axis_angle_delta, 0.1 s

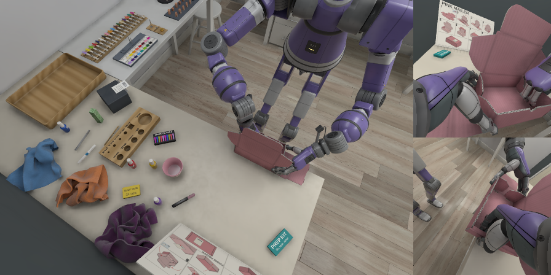R 457 -97 809, -2 -39 -92, 4 92 -39, 6, tips 16 39 121, 22 59 123, 6 61 122, -10 43 56. L 472 85 810, 2 -76 -64, -100 0 -3, 96, tips 16 11 123, 21 -117 118, 4 -111 123, -12 -109 121. Base. Camera 958 24 1700, -41 -26 -88, -51 86 -2

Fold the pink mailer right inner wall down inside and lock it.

right position: -0.1 0.0 -0.1; rotation: 1.00 -0.08 0.00 5.7; gripper: 0.0; thumb: 0.5 3.3 -1.8; index: -0.1 -1.6 -0.7; middle: -0.1 -1.5 -0.7; ring: 0.0 0.0 0.0
left position: 0.0 -0.1 -0.2; rotation: 0.07 -0.15 -0.99 0.2; gripper: 9.5; thumb: -0.4 -3.5 0.1; index: -0.2 2.3 0.7; middle: 0.2 1.7 0.2; ring: -0.1 0.7 0.2
base: 0.0 0.0 0.0
